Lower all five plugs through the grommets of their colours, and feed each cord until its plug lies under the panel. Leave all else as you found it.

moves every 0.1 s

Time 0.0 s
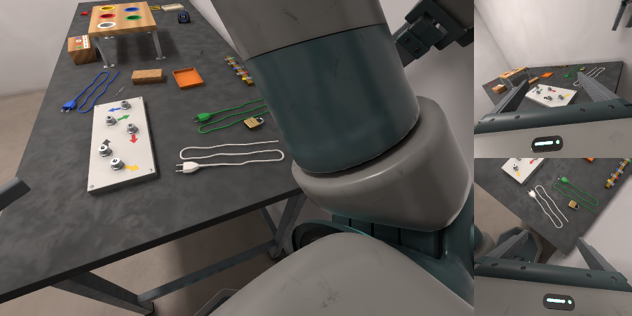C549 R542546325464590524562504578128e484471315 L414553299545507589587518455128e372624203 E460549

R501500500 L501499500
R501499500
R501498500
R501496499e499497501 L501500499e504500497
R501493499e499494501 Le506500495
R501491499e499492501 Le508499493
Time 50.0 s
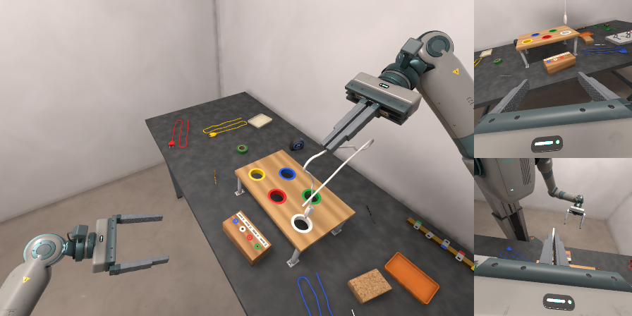C543 R548572335429556458449500586004e636581304 L446650327586541532534500406128e376638223 E497543

hold
hold
hold
hold
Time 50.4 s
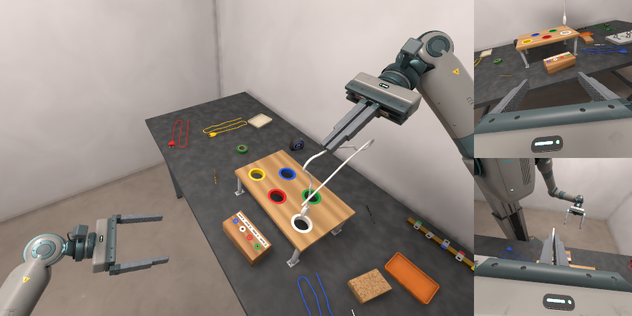C543 R548572335429556458449500586004e636581304 L446650327586541532534500406128e376638223 E497543

hold
hold
hold
hold
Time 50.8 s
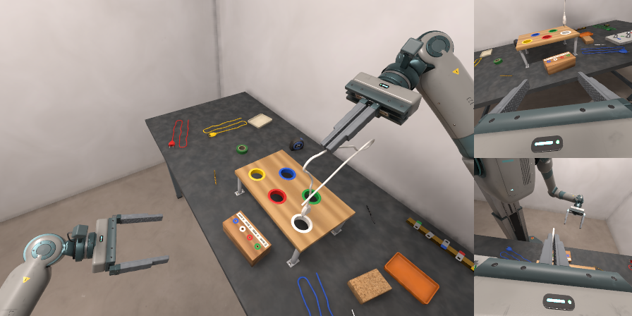C543 R548572335429556458449500586004e636581304 L446650327586541532534500406128e376638223 E497543

hold
hold
hold
hold
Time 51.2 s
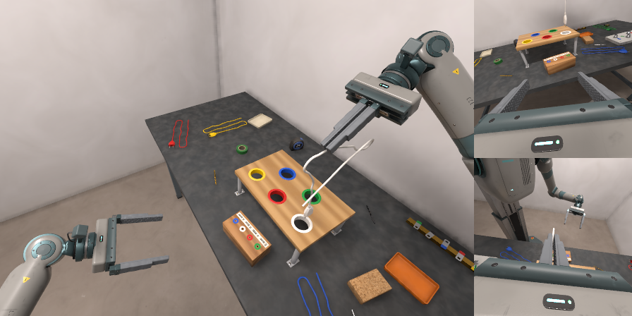C543 R548572335429556458449500586004e636581304 L446650327586541532534500406128e376638223 E497543

hold
hold
hold
hold
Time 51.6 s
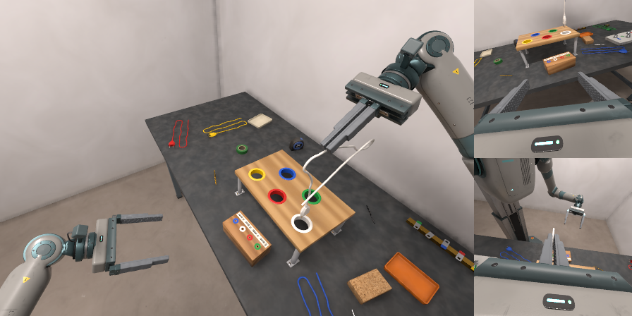C543 R548572335429556458449500586004e636581304 L446650327586541532534500406128e376638223 E497543

hold
hold
hold
hold
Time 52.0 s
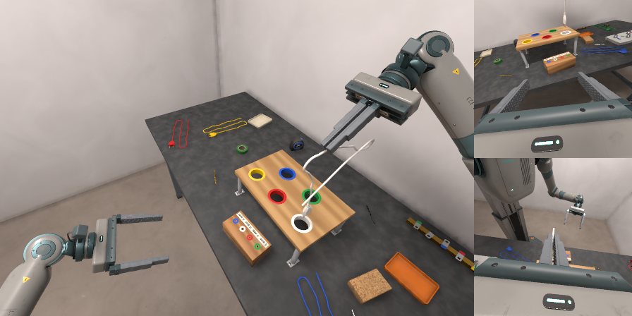C543 R548572335429556458449500586004e636581304 L446650327586541532534500406128e376638223 E497543

hold
hold
hold
hold
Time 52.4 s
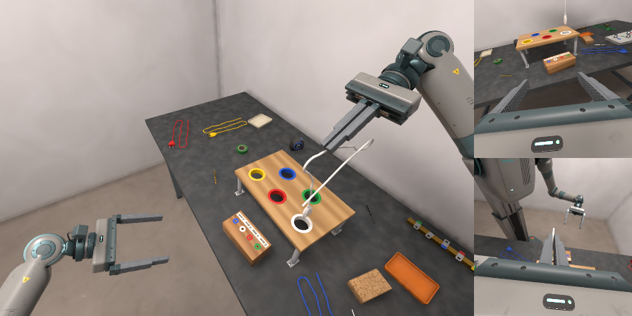C543 R548572335429556458449500586004e636581304 L446650327586541532534500406128e376638223 E497543

hold
hold
hold
hold
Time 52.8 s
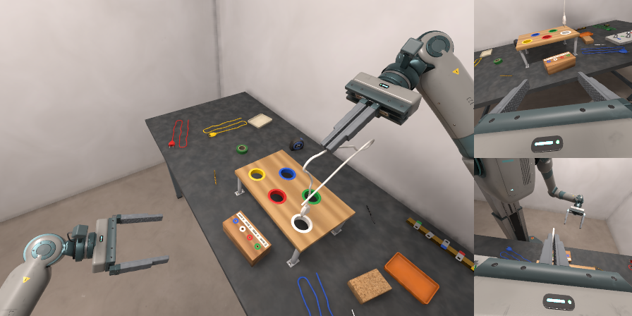C543 R548572335429556458449500586004e636581304 L446650327586541532534500406128e376638223 E497543

hold
hold
hold
hold
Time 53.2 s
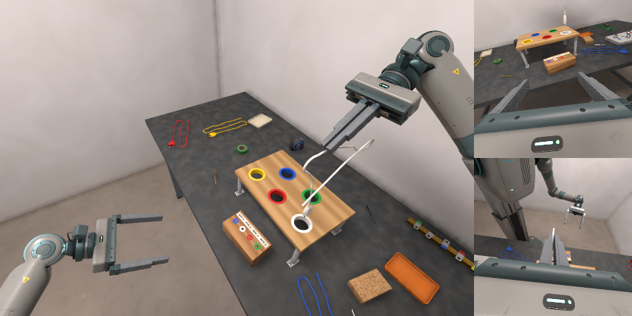C543 R548572335429556458449500586004e636581304 L446650327586541532534500406128e376638223 E497543

hold
hold
hold
hold
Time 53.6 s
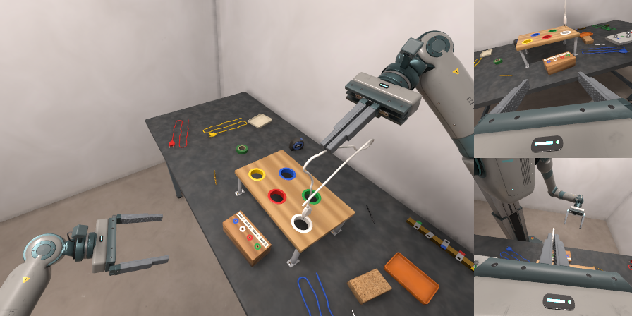C543 R548572335429556458449500586004e636581304 L446650327586541532534500406128e376638223 E497543

hold
hold
hold
hold
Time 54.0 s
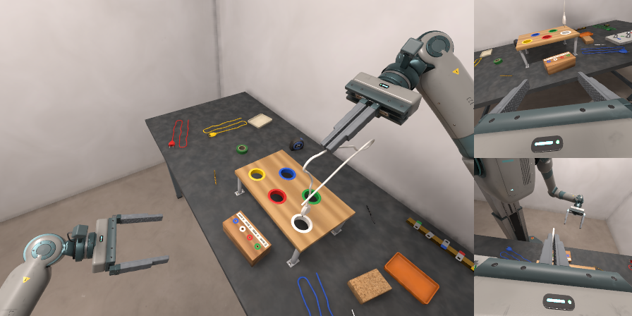C543 R548572335429556458449500586004e636581304 L446650327586541532534500406128e376638223 E497543

hold
hold
hold
hold
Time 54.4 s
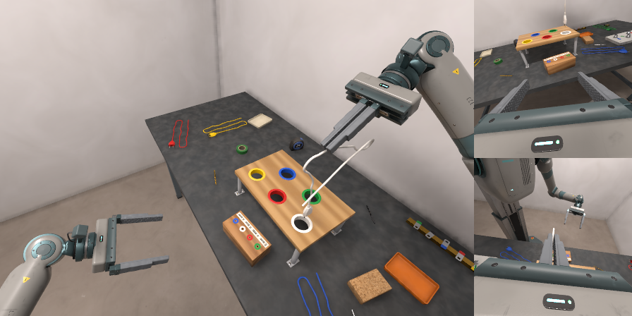C543 R548572335429556458449500586004e636581304 L446650327586541532534500406128e376638223 E497543

hold
hold
hold
hold
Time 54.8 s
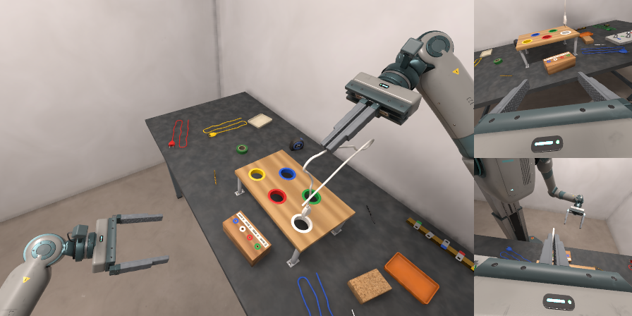C543 R548572335429556458449500586004e636581304 L446650327586541532534500406128e376638223 E497543

hold
hold
hold
hold
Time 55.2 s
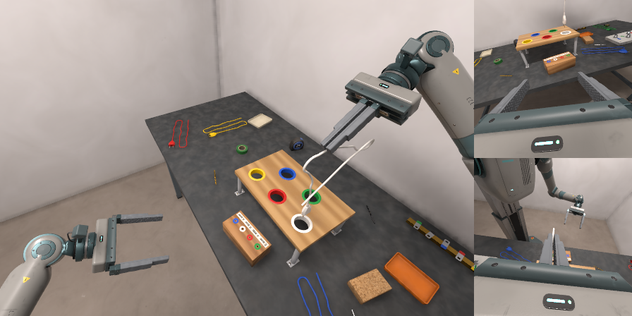C543 R548572335429556458449500586004e636581304 L446650327586541532534500406128e376638223 E497543

hold
hold
hold
hold
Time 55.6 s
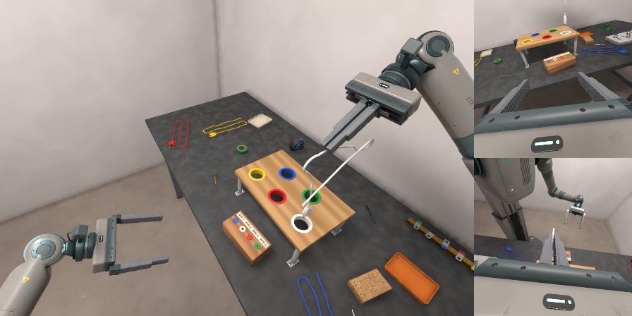C543 R548572335429556458449500586004e636581304 L446650327586541532534500406128e376638223 E497543

hold
hold
hold
hold
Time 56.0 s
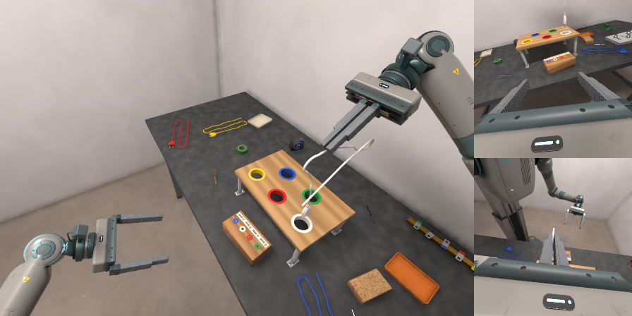C543 R548572335429556458449500586004e636581304 L446650327586541532534500406128e376638223 E497543

hold
hold
hold
hold
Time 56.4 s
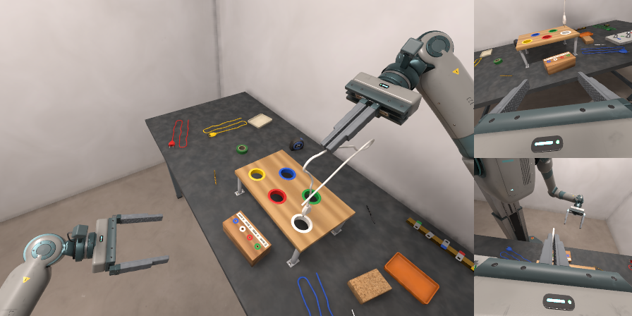C543 R548572335429556458449500586004e636581304 L446650327586541532534500406128e376638223 E497543

R499500498
R499501498
R499503498
R499504497
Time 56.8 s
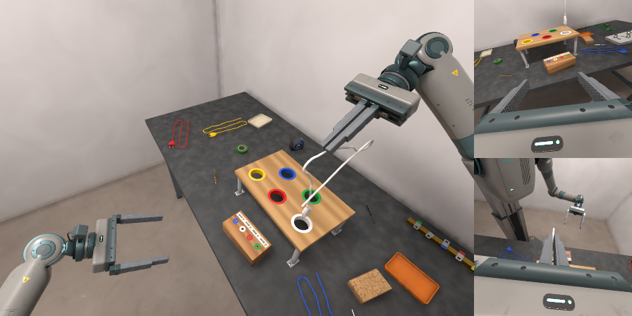C543 R548572334429556458449500586004e636581304 L446650327586541532534500406128e376638223 E497543

R499505497
R499506496
R499506497
R500507497
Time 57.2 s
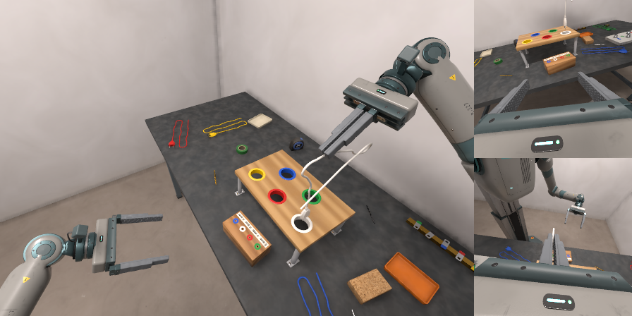C543 R547575334428556458449500586004e636582303 L446650327586541532534500406128e376638223 E497543

R500507497
R500508496
R499512497
R500518497
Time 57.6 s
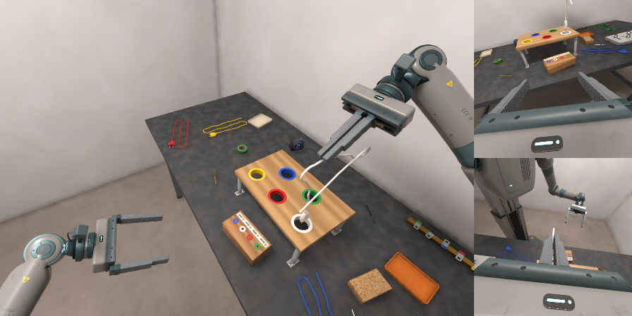C543 R547578333429556458449500586004e637584302 L446650327586541532534500406128e376638223 E497543

R500526498
R500533498
R500538498500500499500
R498540497501500498500
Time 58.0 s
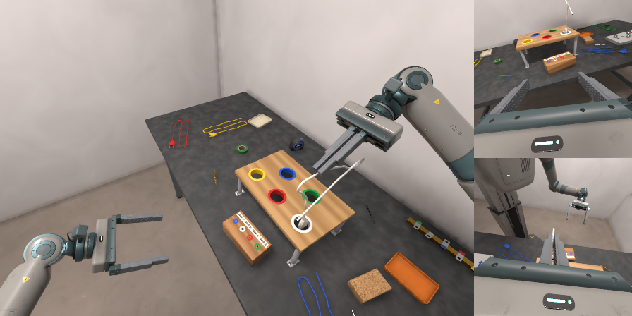C543 R547589333429556458449500586004e637589298 L446650327586541532534500406128e376638223 E497543

R492541492502500496500
R484541486503500494500
R476542480505500492500
R471542477506500490500
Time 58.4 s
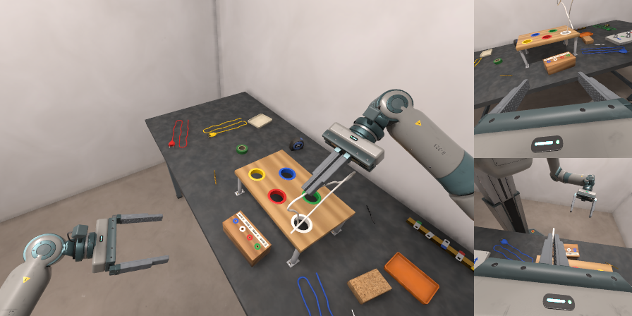C543 R542604329433562460449500586004e637594295 L446650327586541532534500406128e376638223 E497543

R471544476507500490500
R473545478507500489500
R480549481507500489500
R486552485507500489500
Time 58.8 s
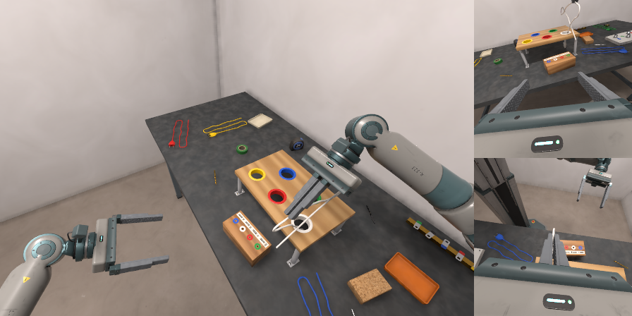C543 R533620322442573465449501586004e634599295 L446650327586541532534500406128e376638223 E497543

R493554489507500489500
R499552493507500490500
R509542500506500491500
R519531507504501494500
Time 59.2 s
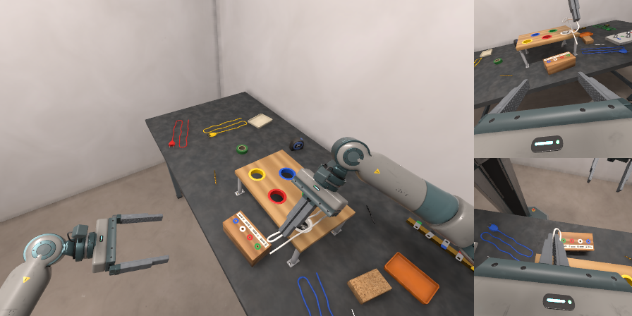C543 R533636320450582470449500586004e633604293 L446650327586541532534500406128e376638223 E497543

R529520515
R535513520
R536511520499500502500
R532513518497500505500
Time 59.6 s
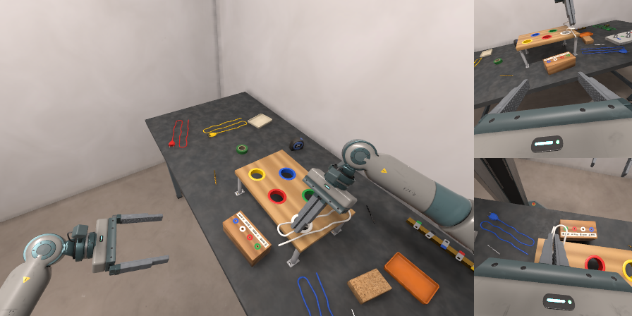C543 R544642327450582471449500586004e637603289 L446650327586541532534500406128e376638223 E497543

R525517514495500509500
R518518510494500511500
R511514506495500509500
R505509502496500506500
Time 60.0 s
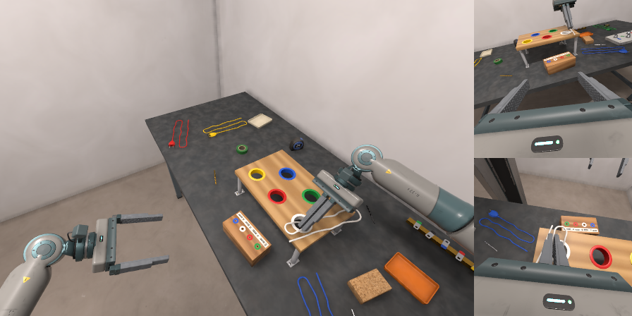C543 R550647330442573465449500586004e638604284 L446650327586541532535500406128e376638223 E497543

hold
R500501499
hold
R500499499
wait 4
R500499500
hold
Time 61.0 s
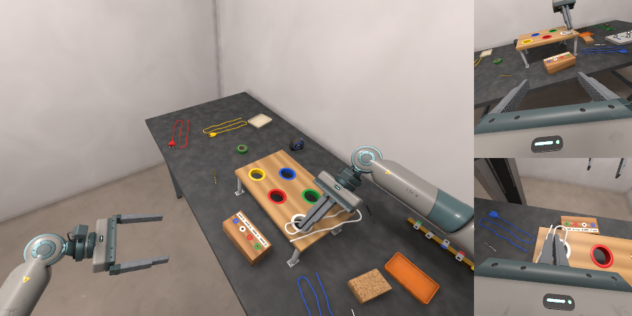C543 R550648330441572464449501586004e638605284 L446650327586541532534500406128e376638223 E497543

hold
hold
R500499499500500500510 L500493499
L500485499
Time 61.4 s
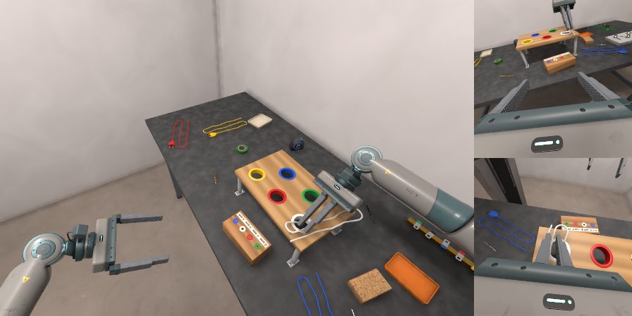C543 R550648330441572464449501586014e638605284 L446649327586541532535500406128e376638223 E497543

L500470500
R500499499500500500510 L500458500
R501495500 L500451500
R502489500 L500452500
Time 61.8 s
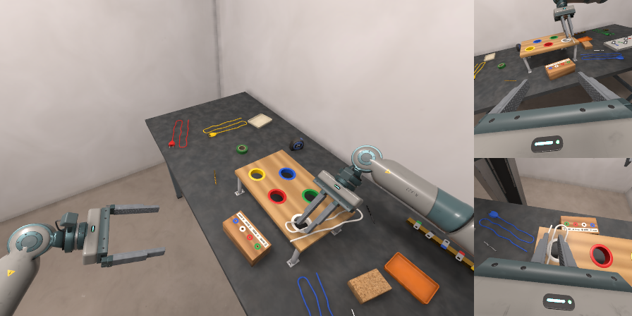C543 R551647331440572464449501586024e638605284 L446636327586541532535500406128e371635226 E497543

R504476501 L500462500
R506465502 L500474499
R507460503 L500486499
R506461503500500500503
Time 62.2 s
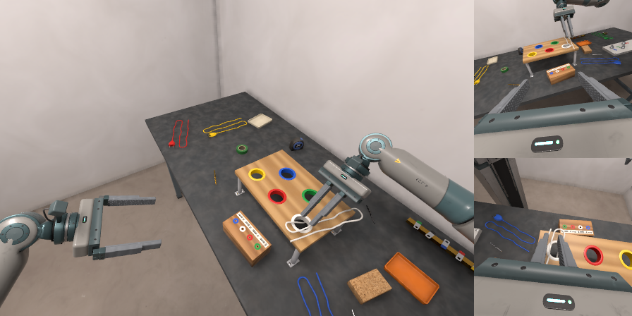C543 R552637332441572465449501586024e640601286 L446628327586541532535500406128e367632230 E497543

R505472502
R502482501
R501491500
hold
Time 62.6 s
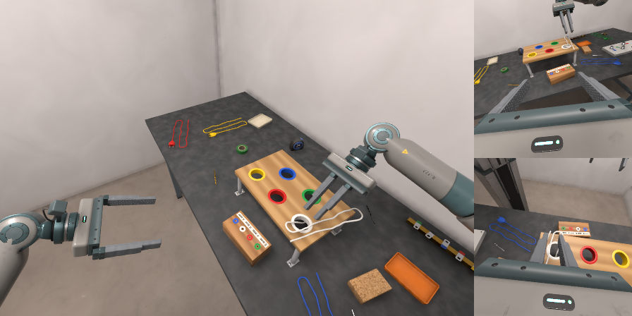C543 R553631332441572464449501586027e641598287 L446628327586541532534500406128e367632230 E497543

hold
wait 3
B500500498
B500501492
B500501483
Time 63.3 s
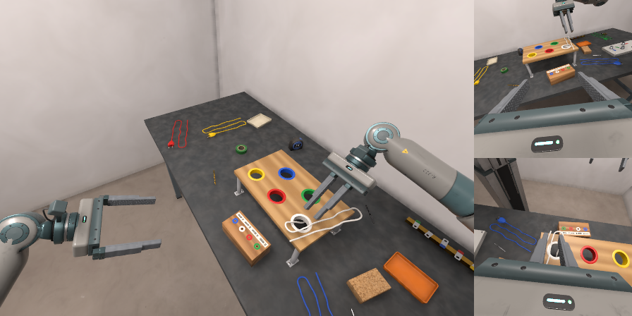C543 R553630332441572464449501586027e641598287 L446628327586541532534500406128e367632230 E497543

B501502473
B501502463
B501503454
B501503446
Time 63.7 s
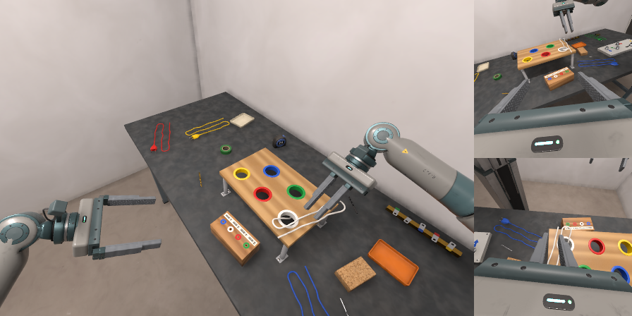C543 R553630332441572464449501586027e641598287 L446628327586541532534500406128e368632230 E497543

B501504439
B501505433
B501505427
B502505422
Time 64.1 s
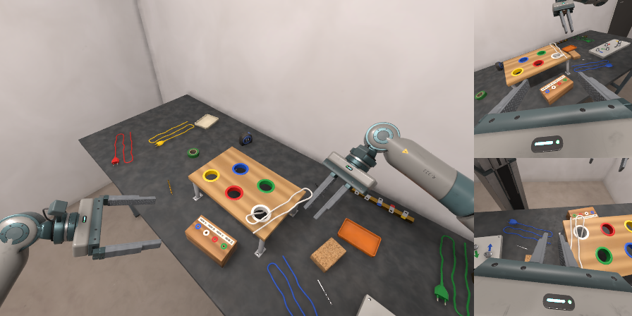C543 R553630332441572464449501586027e641598287 L446628327586541532534500406128e367632230 E497543

B502505419
B502506416
B501505415
B501505414
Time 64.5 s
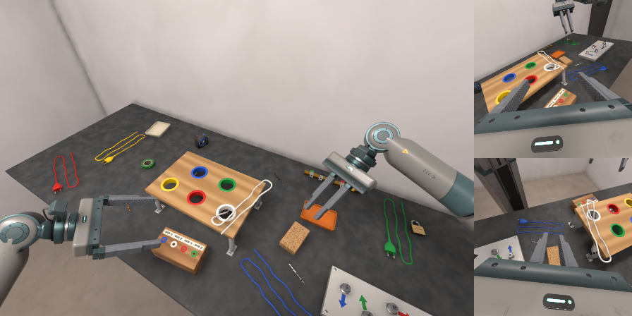C543 R553630332441572464449501586027e641598287 L446628327586541532534500406128e367632230 E497543

B502505416
B502506417
B502505421
B501505425
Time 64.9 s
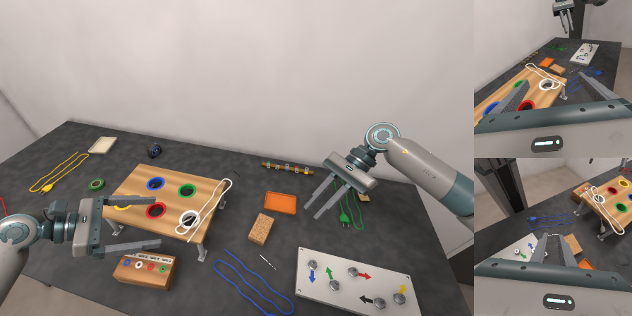C543 R553630332440572464449501586027e641598287 L446628327586541532534500406128e367632230 E497543

B501505431
B501504437
B501504444
B501503451
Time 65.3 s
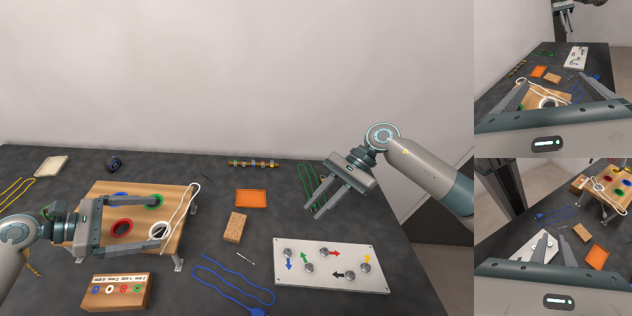C543 R553630332440572464449501586027e641598287 L446628327586541532534500406128e367632230 E497543

B501503460
B501502469
B500501479
B500500488
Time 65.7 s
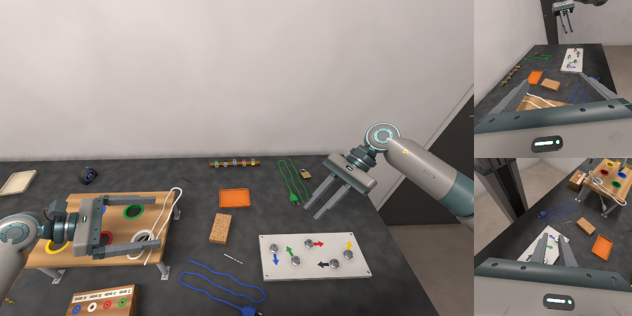C543 R553630332440572464449501586027e641598287 L446628327586541532534500406128e367632230 E497543

hold
hold
hold
R500500503500502500500
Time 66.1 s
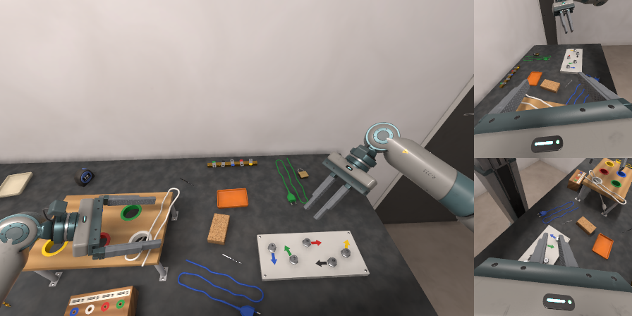C543 R553630332441572464449501586027e641598287 L446628327586541532534500406128e367632230 E497543

R501502507500505500500
R502505516500510500500
R502508523500515500503
R503510531501520500500
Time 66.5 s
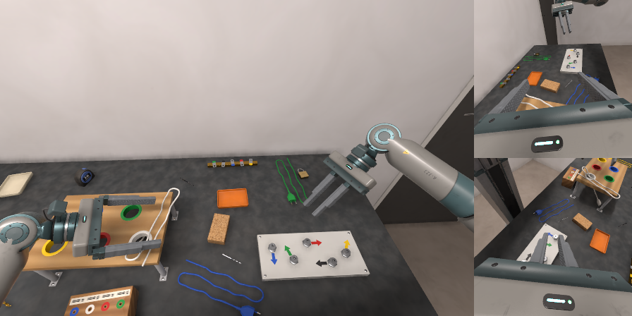C543 R554632337437572470457501590029e641598286 L446628327586541532534500406128e367632230 E497543

R503511536501522500500
R504512539501524500500
R504513540501525501503
R504513540501525501500
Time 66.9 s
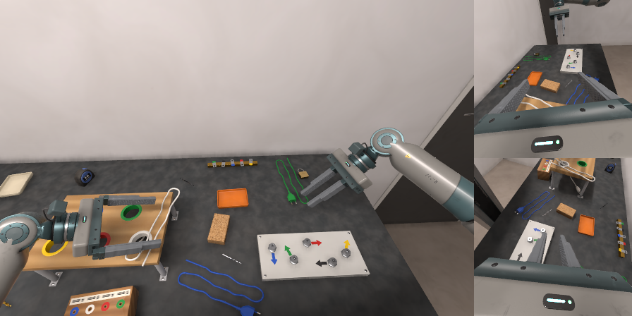C543 R555636350432572487483501598033e642599284 L446628327586541532534500406128e367632230 E497543

R504512540501525500500
R504512540501525500500
R504512540501525500503
R505512540501525500500
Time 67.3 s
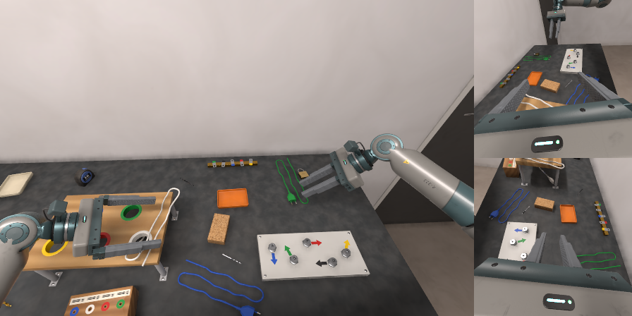C543 R557641363431572508511500599036e641601282 L446628327586541532534500406128e367632230 E497543

R505512540501525500500
R505512540501525500500
R504513540501525500503
R504512540501525501500
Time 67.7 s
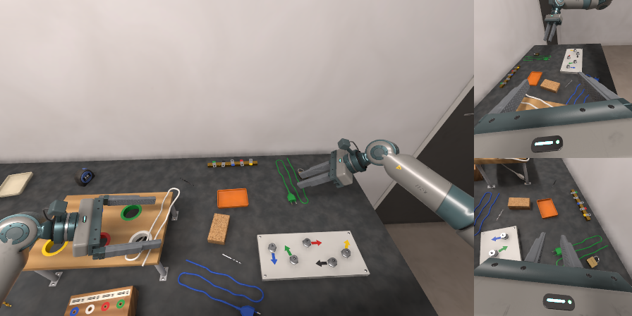C543 R559645377436572527539500592039e640604283 L446628327586541532534500406128e367632230 E497543

R505512540501524500500
R505512540501524500500
R505513539501525500504
R505513539501525500500
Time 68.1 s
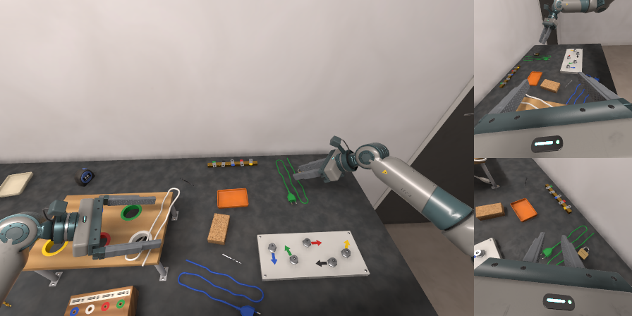C543 R561650391445571544563500578043e636608285 L446628327586541532534500406128e367632230 E497543

R505513539501525500500
R505512540501525500500
R505513540501525500500
R506516541503524501500
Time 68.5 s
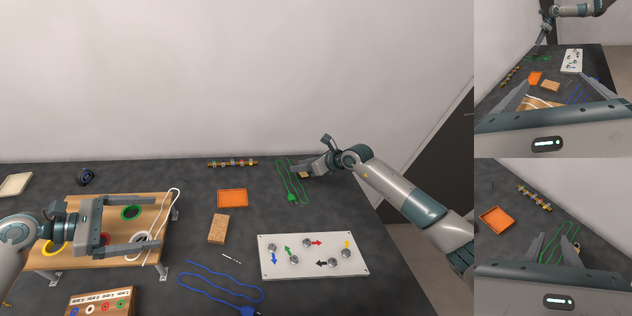C543 R563655404460571558582500557043e628613289 L446628327586541532534500406128e367632230 E497543

R506520542504523501503
R507524544507522502500
R506526545508522502500
R506527543509520502500
